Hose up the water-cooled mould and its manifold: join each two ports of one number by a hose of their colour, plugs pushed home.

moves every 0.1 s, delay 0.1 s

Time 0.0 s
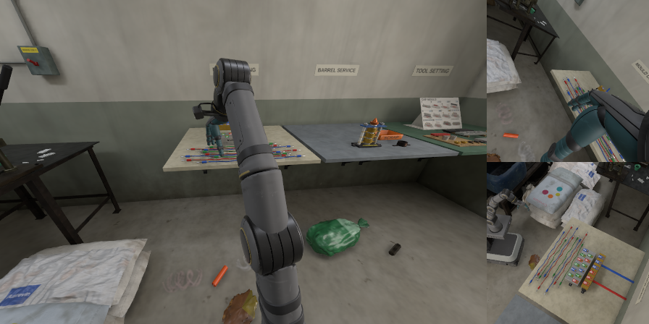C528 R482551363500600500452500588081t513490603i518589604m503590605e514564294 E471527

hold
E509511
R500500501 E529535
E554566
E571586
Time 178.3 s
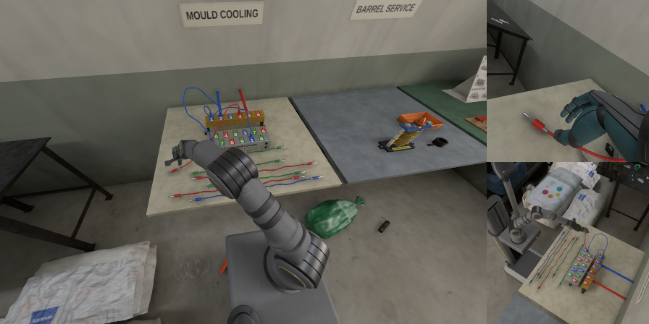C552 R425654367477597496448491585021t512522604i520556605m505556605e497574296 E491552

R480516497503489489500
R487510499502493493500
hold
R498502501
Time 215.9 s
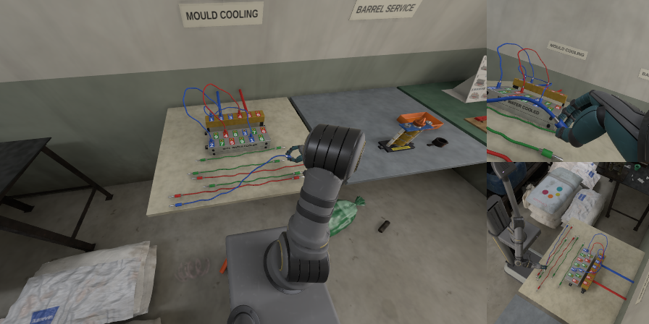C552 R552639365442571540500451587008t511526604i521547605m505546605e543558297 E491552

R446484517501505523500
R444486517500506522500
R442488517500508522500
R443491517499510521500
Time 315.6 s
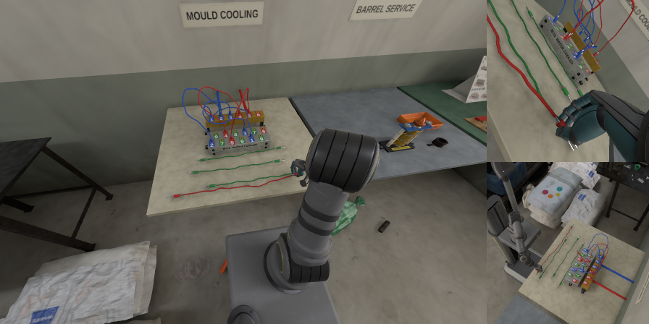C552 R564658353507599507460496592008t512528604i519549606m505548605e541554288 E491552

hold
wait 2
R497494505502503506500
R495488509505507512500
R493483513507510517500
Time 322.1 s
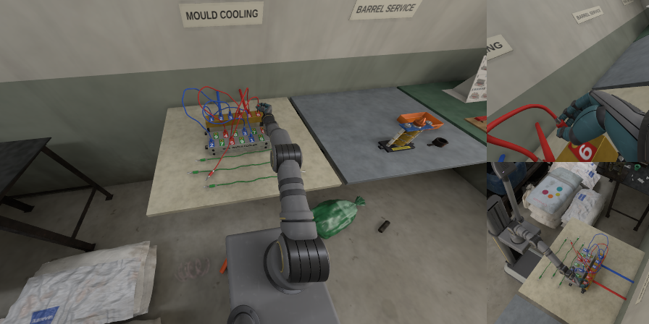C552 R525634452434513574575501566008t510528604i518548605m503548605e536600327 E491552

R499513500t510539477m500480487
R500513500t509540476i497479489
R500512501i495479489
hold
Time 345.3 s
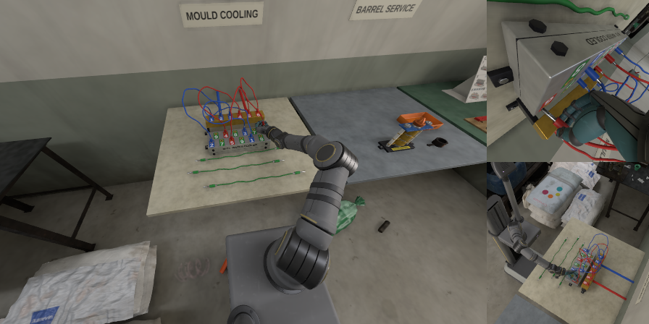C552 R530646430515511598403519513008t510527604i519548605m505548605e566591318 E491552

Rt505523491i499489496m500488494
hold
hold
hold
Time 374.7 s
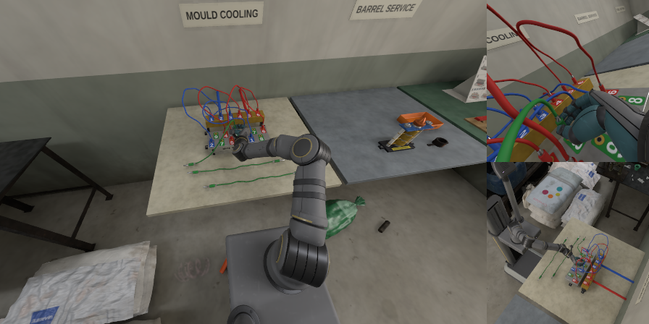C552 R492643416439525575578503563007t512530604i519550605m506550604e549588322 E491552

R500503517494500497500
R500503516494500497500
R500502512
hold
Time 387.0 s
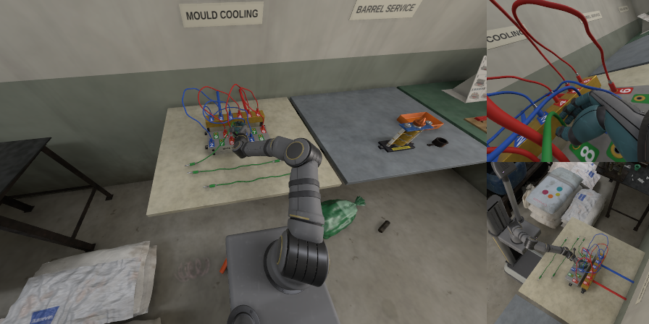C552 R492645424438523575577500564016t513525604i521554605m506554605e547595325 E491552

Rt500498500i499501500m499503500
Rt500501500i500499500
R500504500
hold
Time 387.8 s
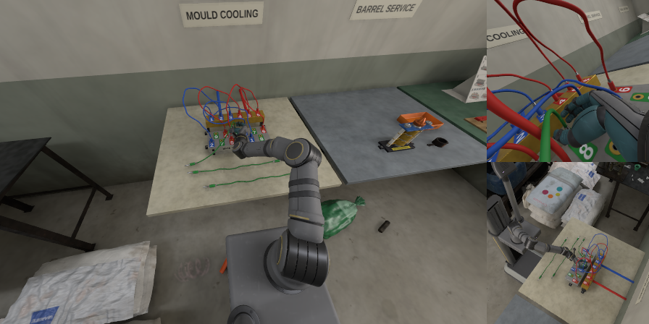C552 R491646424438523575577500564022t513522605i520556605m505557606e547595326 E491552

Rm500501500
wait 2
R501499500
R502496499
R503494499
R502492499m500500499
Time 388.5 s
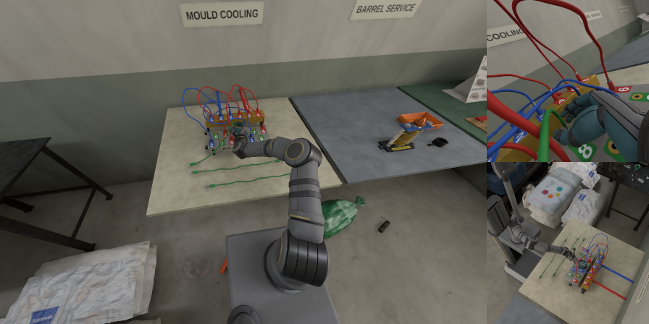C552 R492646423438523575577500564022t513522605i520556605m505557606e547595325 E491552

R501492498
R501491498
R501494499
hold
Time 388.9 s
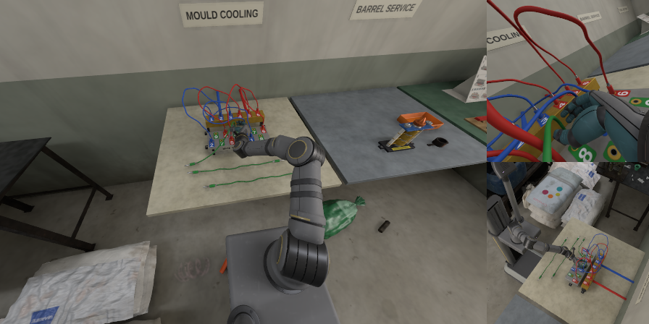C552 R493643422438523575577500564022t513522605i520556605m505557605e548592324 E491552

hold
Rm500500501
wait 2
Rm500499500
R499501501
R499502501
hold
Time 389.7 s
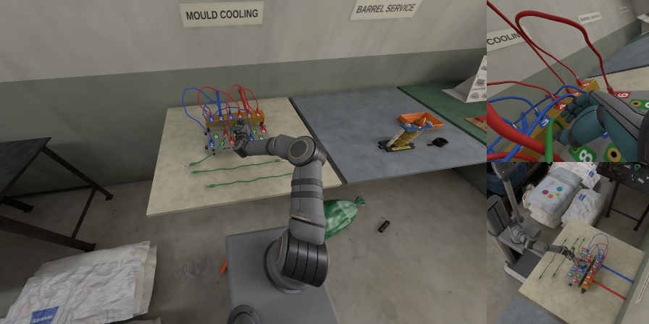C552 R493643422438523575577500564022t513522605i520556605m505556605e548592324 E491552

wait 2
Rt500503500i500498500m500497500
Rt500505500i500496500m500495500
Rt499505500i500495500m500495500
Rt499505500i500495500m500495500
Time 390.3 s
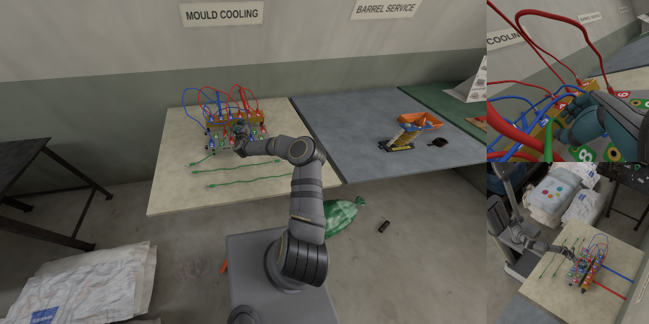C552 R493643422438523575577500564018t513524605i520555605m505554605e548592324 E491552

Rt500505500i500495500m500495500
Rt500505500i500495500m500495500
Rt500505500i500495500m500494500
Rt500505500i500495500m500494500
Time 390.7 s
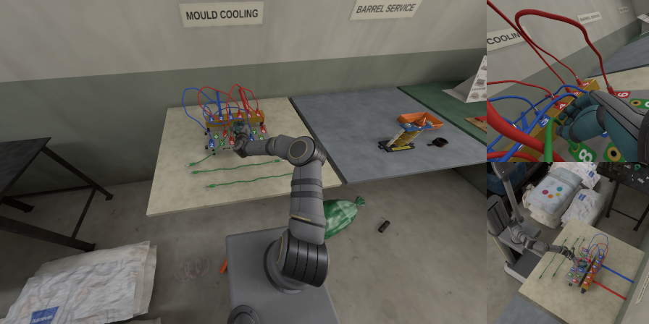C552 R493643422438523575577500564006t513530605i520549605m505548606e548592324 E491552

Rt500506500i500495500m500494500
Rt500507500i500494500m500493499
Rt500506499i499493498m500493498
Rt499507498i499494498m500496497
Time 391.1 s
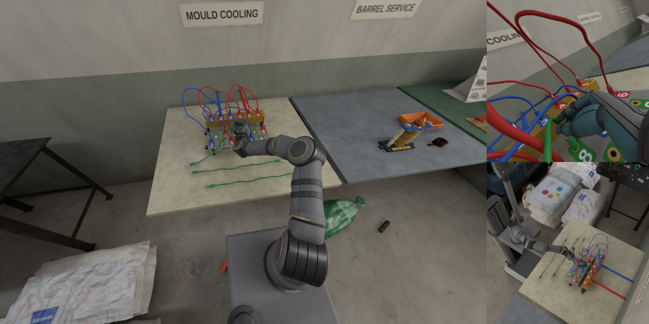C552 R493643422438523575577500564001t513531606i521545606m505545607e548592324 E491552

Rt501524492i496489496m499487494
Rt503539482i494484492m497482489
Rt506549472i492480489m497478486
hold
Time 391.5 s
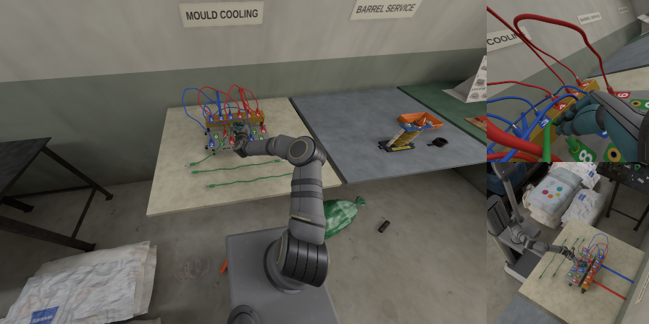C552 R493643422438523575577500564000t512531606i520542606m503541606e548592324 E491552

hold
Rt506542474m496479484
hold
R498501502
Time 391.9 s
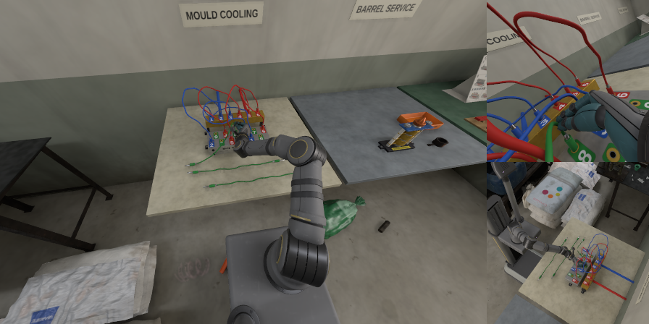C552 R493643422438523575577500563000t513537605i522542606m506541607e548592324 E491552

R496502504
R495504506
R494508506m496479485
R495514504
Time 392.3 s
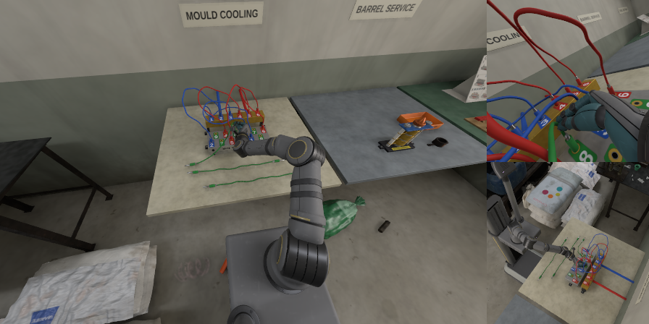C552 R493643423438523575577500563000t513537605i522542606m506540606e548593324 E491552

R496518503
R496522502
R496526502
R495528501
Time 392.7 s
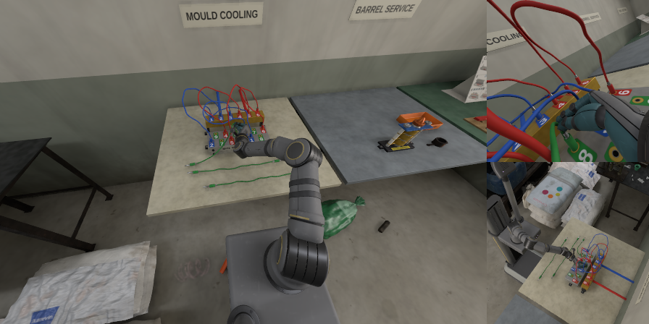C552 R493645425438521576578499563000t514537605i522542606m506540606e547595326 E491552

R495527500
Rt504534477
R493516498
Rt504529479
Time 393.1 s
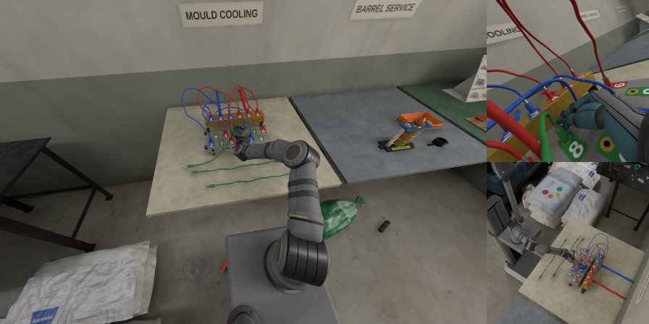C552 R493651424439522576578500563000t514548602i521541605m505539605e546598326 E491552

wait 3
R492503499t504527481i492482491m497482488
R492501499t501512493i496491494m498492493
R491498499t498488503i499505498m500508498
R492494499t497474505i500515499m499515500
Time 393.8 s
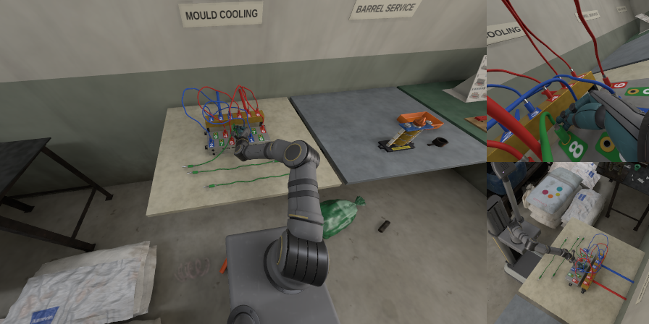C552 R493651424439523576578499563000t514549602i522541605m506540605e546598326 E491552

R493490500i500515500m498517501
R496489501t496474505i501512500m498516500
R497491502t497471506m499516500
Rt498470505i499503500m499514500
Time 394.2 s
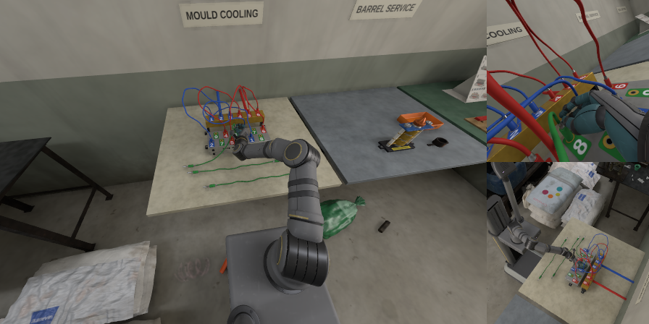C552 R493648424439523576578500562000t513545601i523554604m504551604e546596326 E491552

Rt499467505i498501501m500512501
Rt500464505m500511502
Rt500462505m501511503
Rt500461504
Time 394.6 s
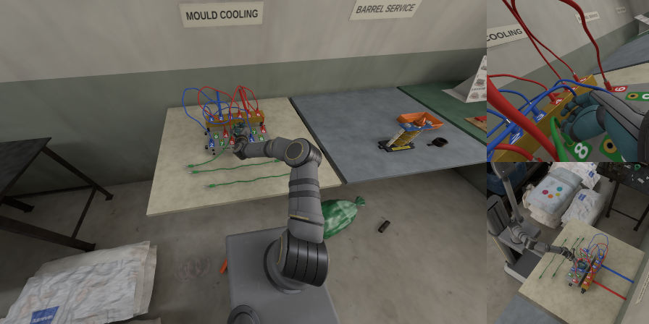C552 R493647423439523576578500562004t513539600i521557604m504555603e547595326 E491552

Rt500461504m502511502
Rt500494500m502506501
Rt500514500i499499501m503502501
Rt500518501m502500501
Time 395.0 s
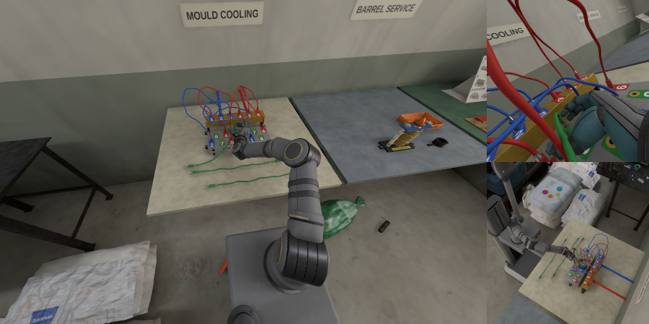C552 R491648423439523576578500563044t513503604i521557605m505563606e546596326 E491552

Rt500513500m502499501
Rm501498500
R500499504m501498500
R498496505m500498499
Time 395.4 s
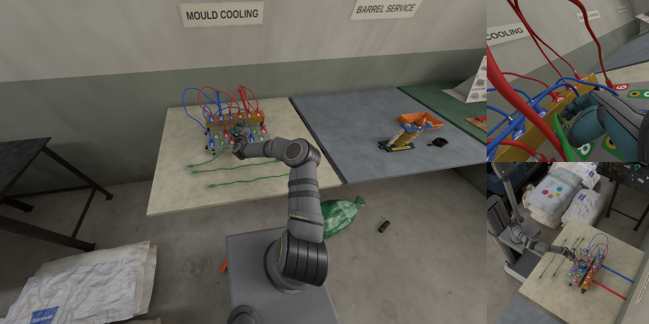C552 R492648423439523576578500563025t513521605i520556606m507561607e546596326 E491552

R497493505m500498499
R497491504m499498499
R499491502501499500500m499498499
R500491501
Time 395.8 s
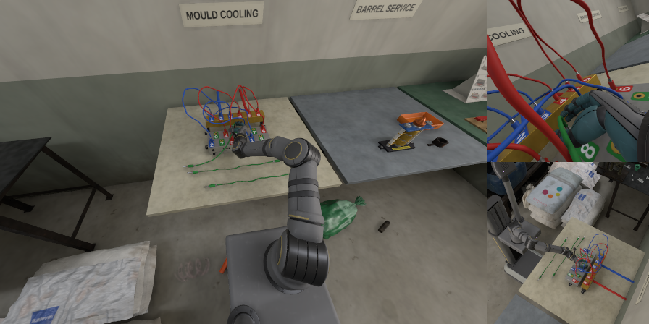C552 R491646424438523575577500563022t513522605i520556606m506558606e546595325 E491552

R500493500500499500500
R500494500
hold
hold
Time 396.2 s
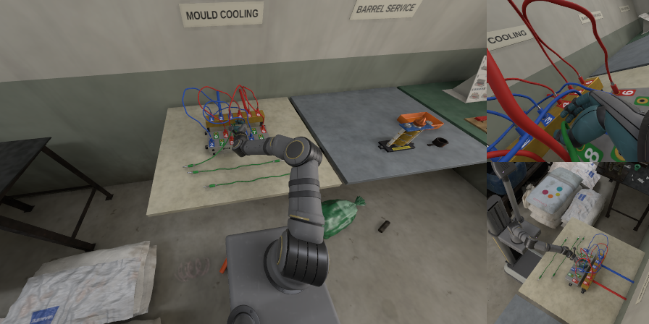C552 R491643424438523575577500564021t513522605i520556606m505556605e546593325 E491552

Rt500501500
hold
Rt500504500i500496500m500497500
Rt500505500i500494500m500496500
Rt500505500i500494500m500496500
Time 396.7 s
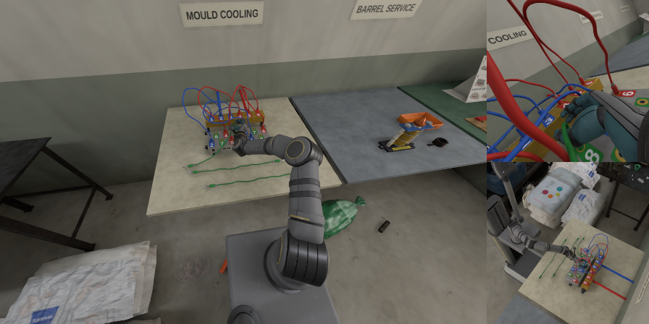C552 R491643424437523575577500564019t513523605i520555606m505556605e546593325 E491552

Rt500505500i500494500m500496500
Rt500505500i500494500m500496500
Rt500505500i500494500m500496501
Rt500505499i500493499m500495500
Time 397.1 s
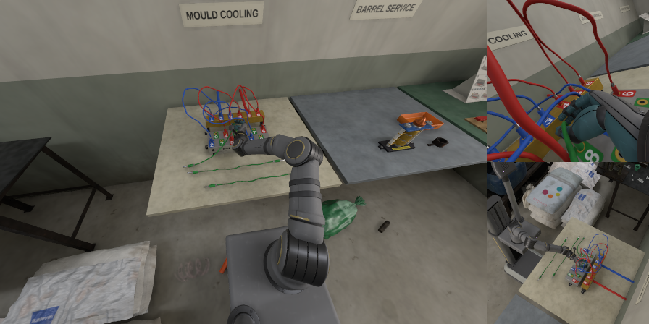C552 R491642424438523575577500564008t513529605i520548606m505551605e546593325 E491552

Rt500506500i500493499m500495500
Ri500494499m500494500
R499501501t500505500i500496499m500493499
Rt500503499i499497499m500496499
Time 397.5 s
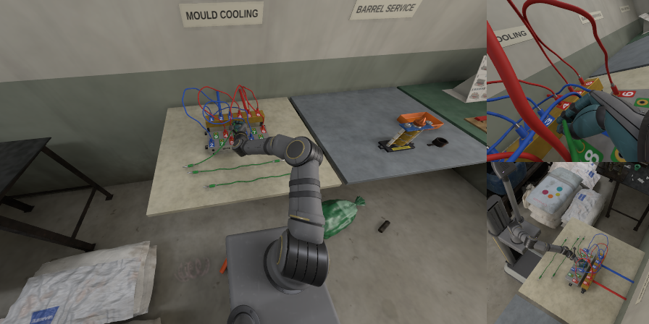C552 R491642424438523575577500564000t513532605i521542605m506548607e546593325 E491552

Rt502520492i496491496m499489494
Rt504534483i493485493m498482490
Rt506541474i492481489m497478486
hold
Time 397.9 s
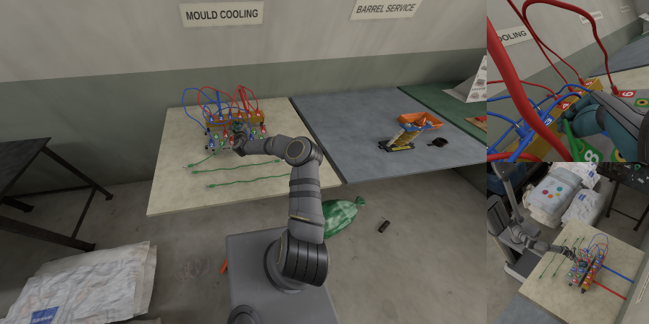C552 R491643424438523575577500564000t513535605i520539605m506547607e546593325 E491552

Ri492483490
Rt507537476
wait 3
R498502501
R497504502
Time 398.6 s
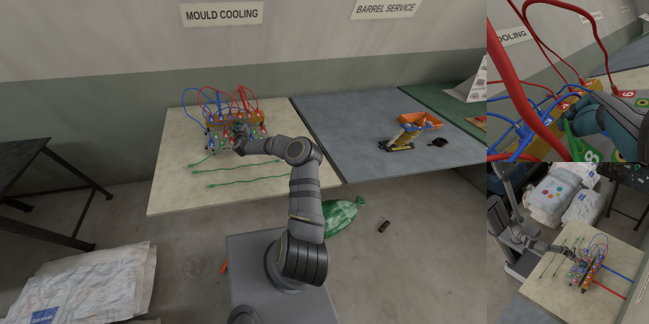C552 R491643424438523575577500564000t512537604i520538604m505546606e546593325 E491552

R497508502
R497514501
R498518501
R497522500
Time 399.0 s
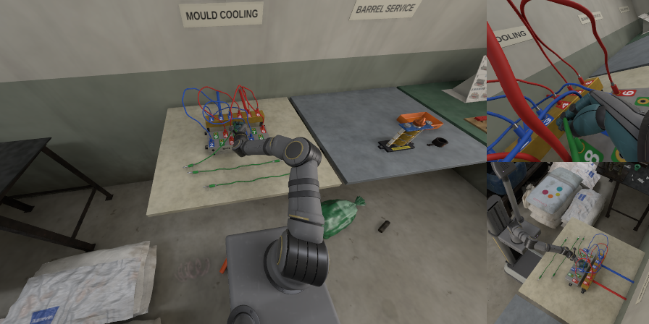C552 R491644425438522575577499564000t512537604i520538604m505546606e546594325 E491552

R497526500t506536476e500517505
R496527500
R495525500
hold
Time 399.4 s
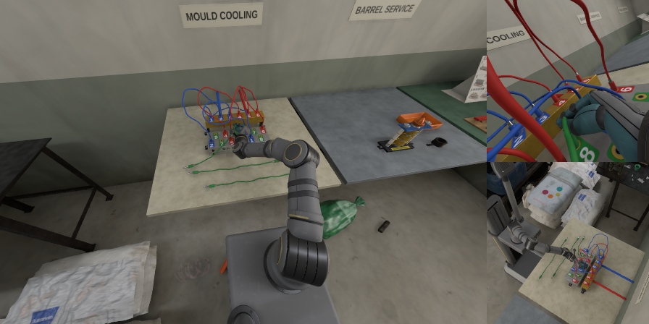C552 R492647426438521576577499563000t514540603i521539604m505546606e546598327 E491552

R499502503500500500500
Rt504533477
hold
hold
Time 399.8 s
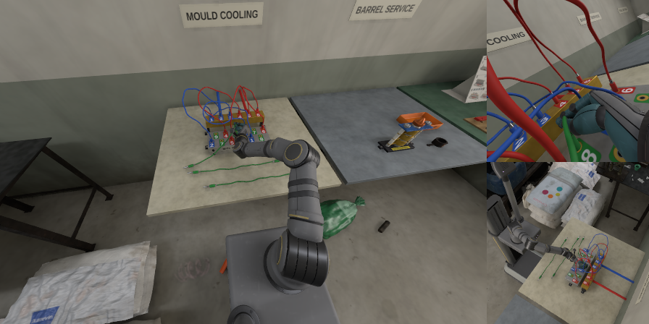C552 R492646426438520576577498563000t514540603i521539604m505546606e546598327 E491552

hold
R498507501
R498506501
R498505501
R499504501
R499504501
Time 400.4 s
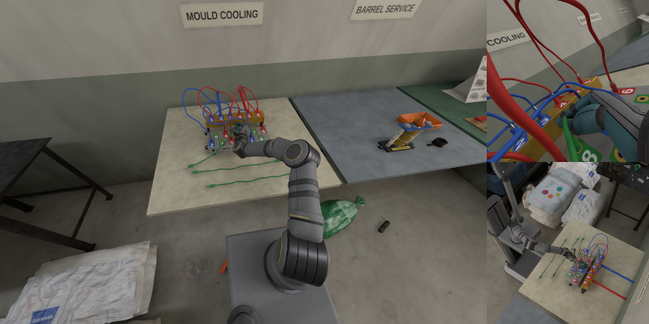C552 R492645426438520576577498563000t514540603i521539604m505546606e546597326 E491552

R499504501
R499503501
R499502501
R499502501
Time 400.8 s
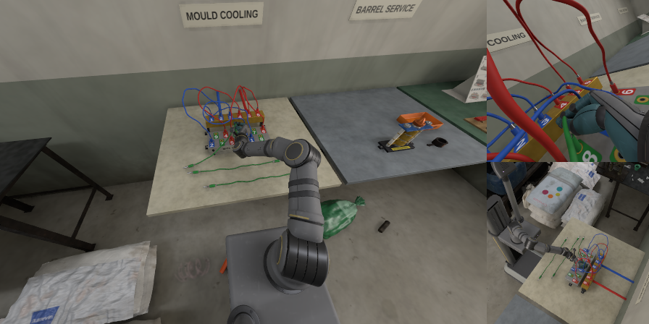C552 R492645425438520576577498563000t514540603i521539604m505546606e547597326 E491552

R500501501499500500500
R499504500
R499508499498500500500
R498513497497500500500
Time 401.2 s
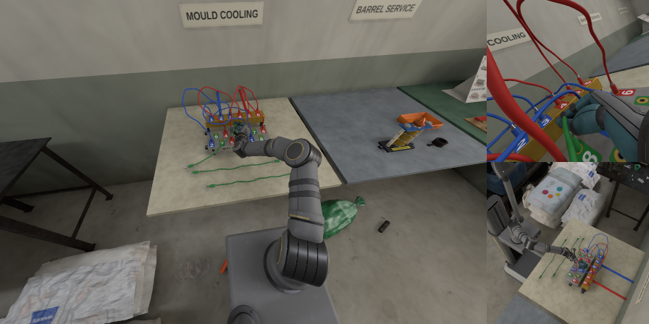C552 R492645425438521576577498563000t514540603i521539604m505546606e547596326 E491552

R498516496
R497517496497500499500
R497514497
hold
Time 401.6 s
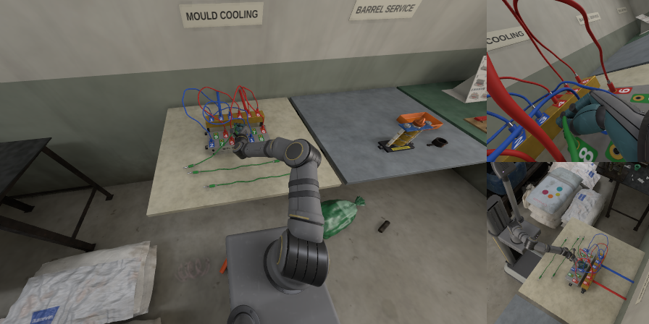C552 R492646425439521576578499563000t514540603i521539605m505546606e547596326 E491552

R496511498497499500500
hold
hold
hold
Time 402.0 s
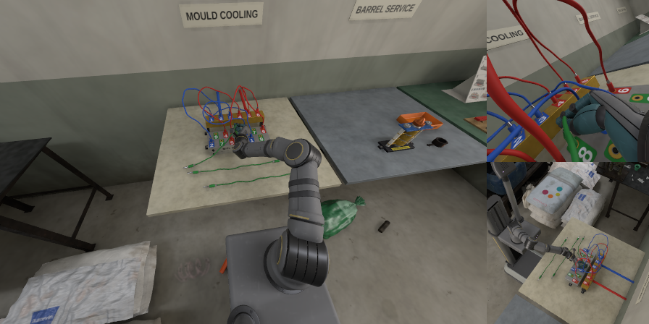C552 R492646424439522576578500563000t514540603i521539605m505546606e547596326 E491552

R496515498
R496519498
R496523498
R495523498
R495519498
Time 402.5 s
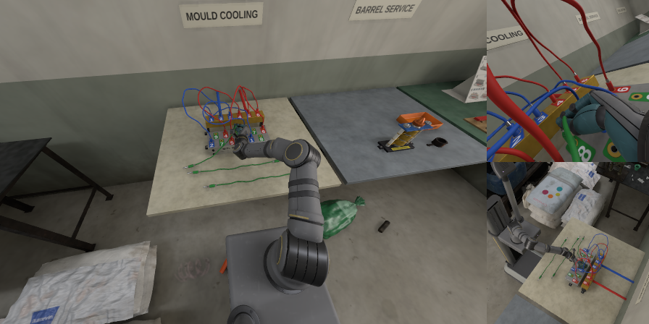C552 R492647425439521576578499563000t515540603i521539605m505546606e546597327 E491552

R495515499
R499502503500500500500i491482490
R499502503500500500500
hold
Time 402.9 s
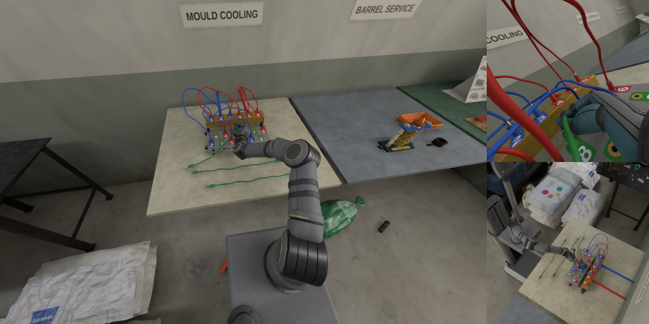C552 R493647425439521576578499563000t515541603i522540605m505546606e547597326 E491552

hold
hold
R499506501497499499500
R499506501496499499500
hold
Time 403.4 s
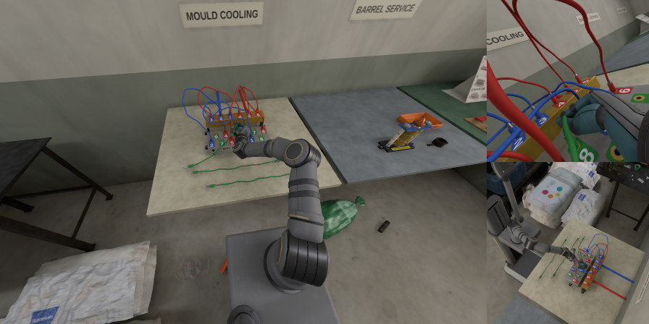C552 R493646425439521576578499563000t515541603i521540605m505545606e547596326 E491552

R499506500
hold
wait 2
Rt503529481i492485492m499482489
Rt500512492i497496497m500493494
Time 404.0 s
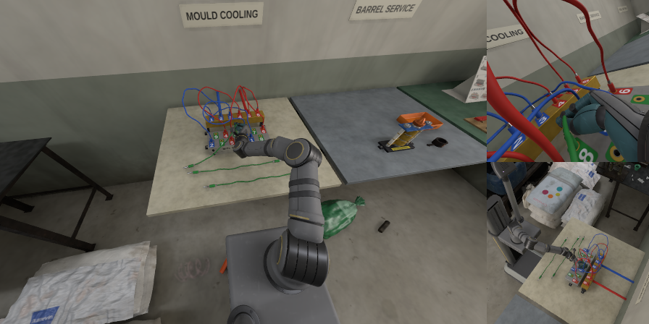C552 R493646425438523575578500563000t515541603i521540605m505545606e547596326 E491552

Rt498490500i499510500m500506498
Rt498482501i499514501m501511499
Rt497478503i499515501m500511500
Rt494476503i500509500m500510501
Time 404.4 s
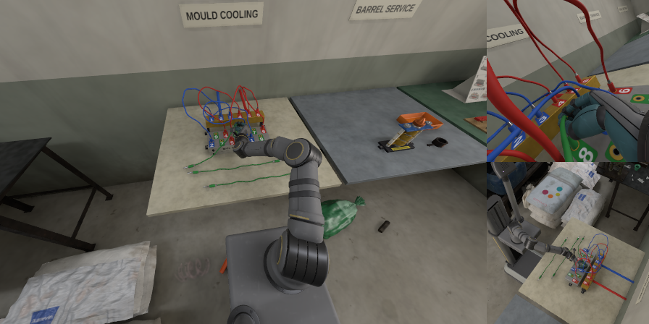C552 R492646424438523575577500563002t518535602i521550605m505551604e547596326 E491552

Rt493482501i499504500m500508501
Rt498496500m500507500
Rm499506500
Rt501504501
